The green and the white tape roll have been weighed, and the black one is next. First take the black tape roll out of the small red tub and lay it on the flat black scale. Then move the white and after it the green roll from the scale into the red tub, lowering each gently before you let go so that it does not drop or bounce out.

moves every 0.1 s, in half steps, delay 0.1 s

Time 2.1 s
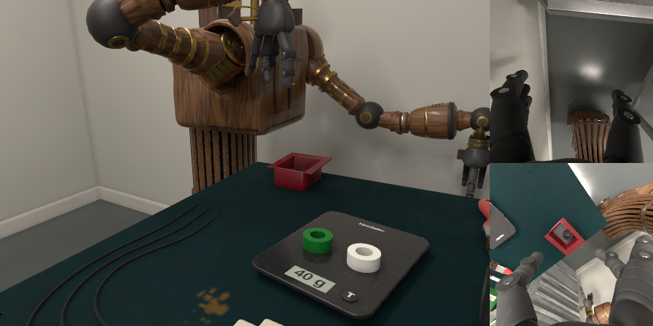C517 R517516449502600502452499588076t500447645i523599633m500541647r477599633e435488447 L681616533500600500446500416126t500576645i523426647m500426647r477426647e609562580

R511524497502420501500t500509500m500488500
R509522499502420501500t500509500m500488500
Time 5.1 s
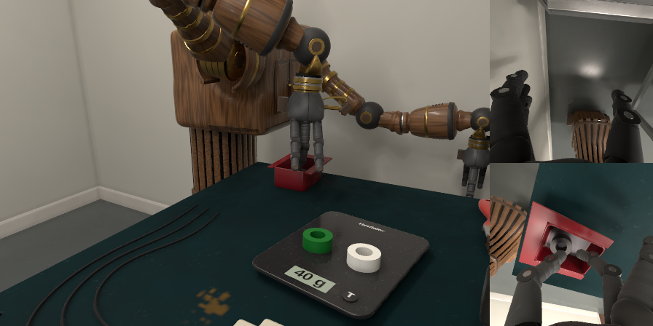C517 R529562445492600497499497400014t500483645i523603629m500515647r477603629e457465445 L681616533500600500446500416126t500576645i523426647m500426647r477426647e609562580

R498522499
R500514500
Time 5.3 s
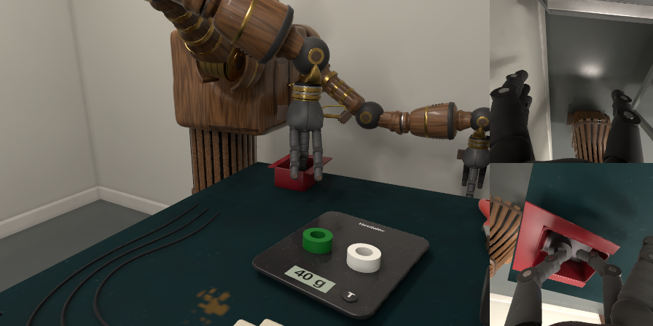C517 R529565445492600497499496400014t500483645i523603629m500515647r477603629e458466444 L681617533500600500446500416126t500576645i523426647m500426647r477426647e609562580

R500508500
R500504500
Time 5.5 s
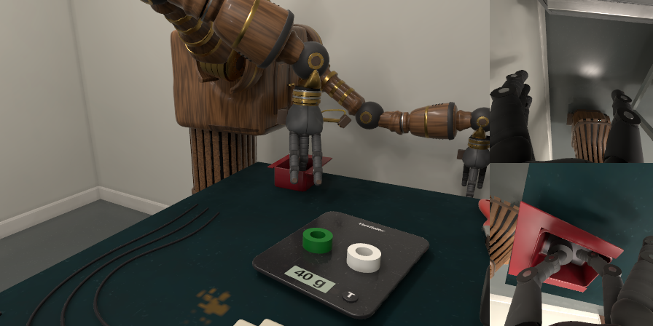C517 R529566445492600497499496400014t500483645i523603629m500515647r477603629e458466444 L681616533500600500446500416126t500576645i523426647m500426647r477426647e609562580

hold
hold
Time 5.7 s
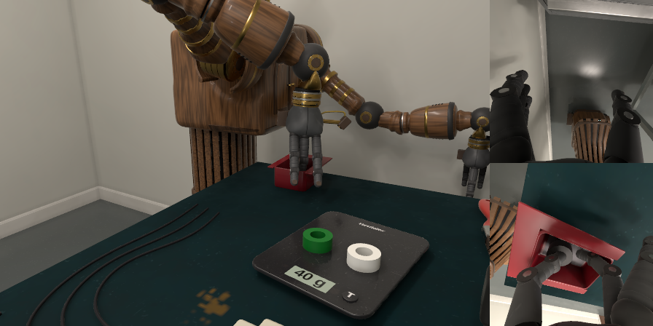C517 R529566445492600497499496400014t500483645i523603629m500515647r477603629e458467444 L681616533500600500446500416126t500576645i523426647m500426647r477426647e609562580

hold
Rm500495500
hold
Rm500494500
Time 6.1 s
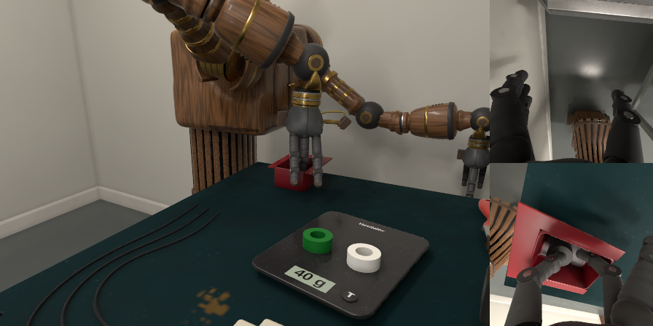C517 R529566445492600497499496400012t500483645i523603629m500512647r477603629e458467444 L681616533500600500446500416126t500576645i523426647m500426647r477426647e609562580

Rm500494500
Rm500494500
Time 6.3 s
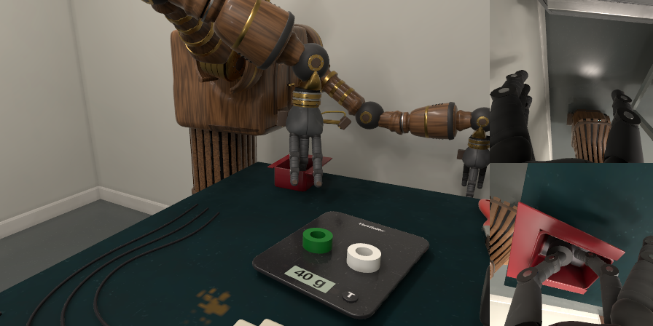C517 R529566445492600497499496400009t500483645i523603629m500510647r477603629e458467444 L681616533500600500446500416126t500576645i523426647m500426647r477426647e609562580

Rt500501500m500497500
Rt500504498i500498502m500495497r500498502
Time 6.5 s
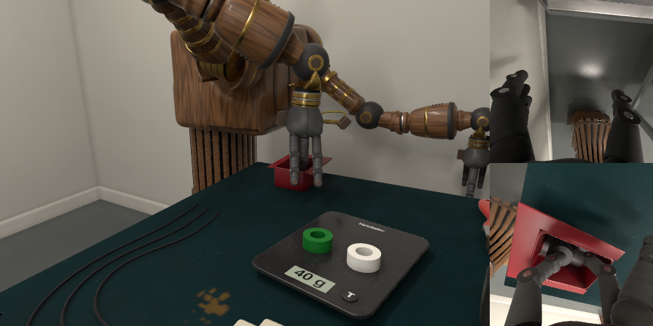C517 R529566445492600497499496400007t500483645i523603629m500508648r477603629e458467444 L681616533500600500446500416126t500576645i523426647m500426647r477426647e609562580

Rt500507498i500494505m500493496r500494505
hold
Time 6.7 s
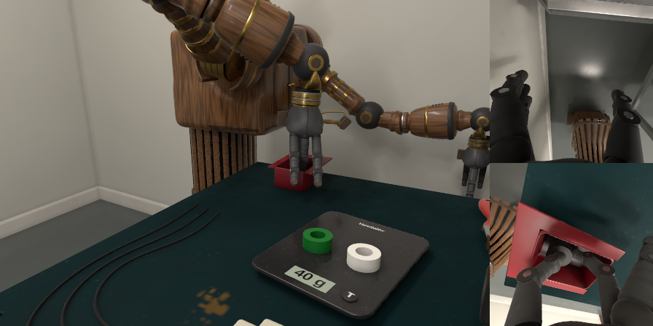C517 R529566445492600497499496400007t500483645i523602630m500508647r477602630e458467444 L681616533500600500446500416126t500576645i523426647m500426647r477426647e609562580

Rt500507498i500494505m500492497r500494505
Ri500494505r500494505
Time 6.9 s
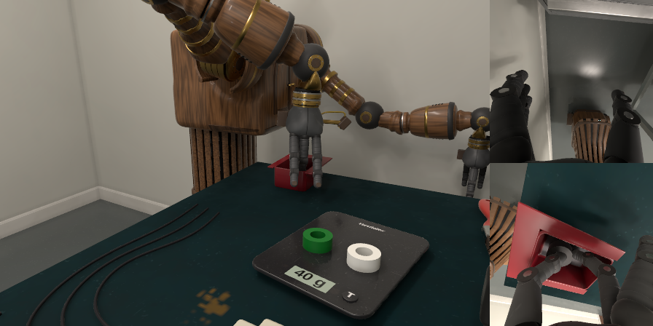C517 R529566445492600496499496400006t500485645i523597634m500508647r477597634e458467444 L681616533500600500446500416126t500576645i523426647m500426647r477426647e609562580

Ri500494505m500491496r500494505
Rt500505498i500493505r500493505
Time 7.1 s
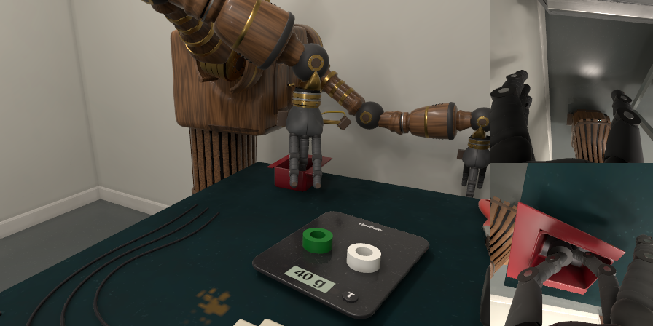C517 R529566445492600496499496400006t500485645i523594636m500508647r477594636e458467444 L681616533500600500446500416126t500576645i523426647m500426647r477426647e609562580

R498490499i500497502r500497502
R497472501
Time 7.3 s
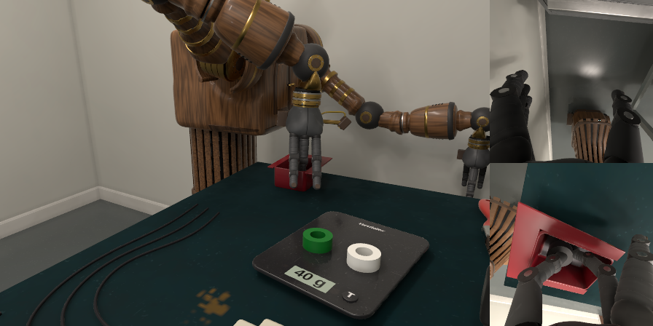C517 R529566445492600496499496400005t500485645i523591639m500508647r477591639e458467444 L681617533500600500446500416126t500576645i523426647m500426647r477426647e609562580

R499454502i500499501r500499501
R500440500
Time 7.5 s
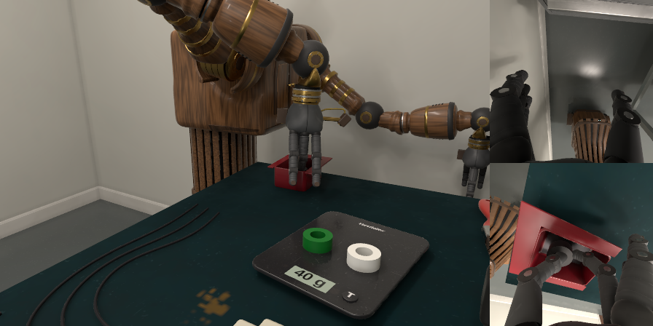C517 R528561445492600496499496400005t500485645i523591639m500508647r477591639e456466445 L681616533500600500446500416126t500576645i523426647m500426647r477426647e609562580

R502444486500506500500
R506462462500514500500i500501499r500501499
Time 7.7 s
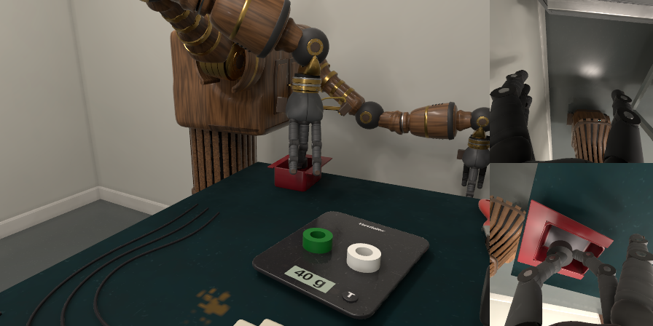C517 R529555444492600496498496400005t500485645i523590639m500508647r477590639e454463447 L681616533500600500446500416126t500576645i523426647m500426647r477426647e609562580

R507476439501522498500
R510484421499528497500
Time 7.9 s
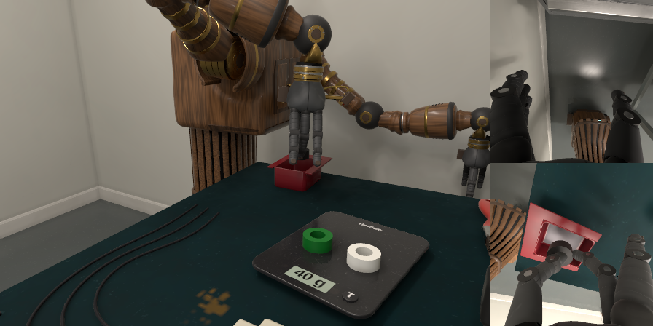C517 R530551437492600497489496401005t500485645i523589640m500508647r477589640e454463447 L681616533500600500446500416126t500576645i523426647m500426647r477426647e609562580

R512490409499532497500
R513492406499532497500
